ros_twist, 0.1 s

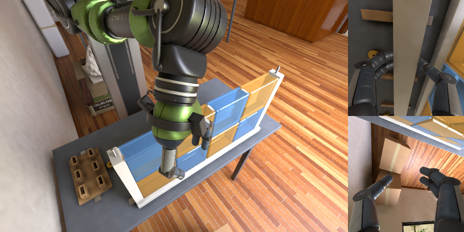R 741 -104 398, 13 17 -98, -39 91 10, 58, tips 0 -38 145, 12 37 147, -12 37 147. L 492 81 45, -3 0 -100, 100 0 -3, 44, tips 0 30 144, 12 -31 146, -12 -31 146. Base. Camera 875 -213 706, -58 34 -74, 53 85 -3

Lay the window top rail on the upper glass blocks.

right_twist: {linear: {x: -0.031, y: -0.197, z: -0.113}, angular: {x: 0.01, y: 0.02, z: 0.33}}
right_gripper: {position: 0.058}
right_thumb: {thumb_x: 0.000, thumb_y: 0.000, thumb_z: 0.000}
right_index: {index_x: 0.000, index_y: 0.000, index_z: 0.000}
right_middle: {middle_x: 0.000, middle_y: 0.000, middle_z: 0.000}
left_twist: {linear: {x: -0.027, y: -0.009, z: 0.239}, angular: {x: -0.01, y: -0.06, z: 0.05}}
left_gripper: {position: 0.029}
left_thumb: {thumb_x: 0.000, thumb_y: 0.000, thumb_z: 0.000}
left_index: {index_x: 0.000, index_y: 0.000, index_z: 0.000}
left_middle: {middle_x: 0.000, middle_y: 0.000, middle_z: 0.000}
cmd_vel: {linear: {x: 0.000, y: 0.000}, angular: {z: 0.00}}
